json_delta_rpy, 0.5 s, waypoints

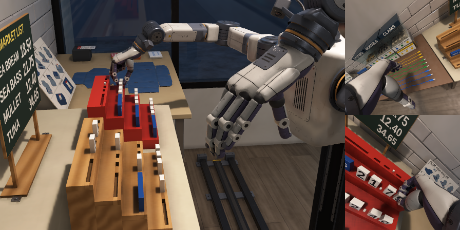R 519 -544 149, 13 -2 -99, 97 -20 13, 7, tips 15 35 124, 24 57 125, 6 57 125, -10 43 56, -22 42 51. L 511 433 365, 0 0 -100, -100 0 0, 96, tips 15 12 123, 21 -106 124, 4 -106 125, -13 -107 122, -28 -104 102. Camera 778 891 620, -28 -88 -39, -95 31 -1

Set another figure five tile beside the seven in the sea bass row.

{"right": {"position": {"x": -0.2, "y": 0.1, "z": 11.3}, "rotation": {"roll": 0.1, "pitch": 0.7, "yaw": 0.0}, "grip": 0.21, "thumb": {"thumb_x": -0.1, "thumb_y": -7.5, "thumb_z": 0.4}, "index": {"index_x": 0.1, "index_y": 8.0, "index_z": 0.2}, "middle": {"middle_x": 0.2, "middle_y": 9.0, "middle_z": 0.3}, "ring": {"ring_x": 0.0, "ring_y": -1.0, "ring_z": 1.0}, "little": {"little_x": 0.0, "little_y": -1.0, "little_z": 1.0}}, "left": {"position": {"x": 0.1, "y": -0.1, "z": 0.0}}}
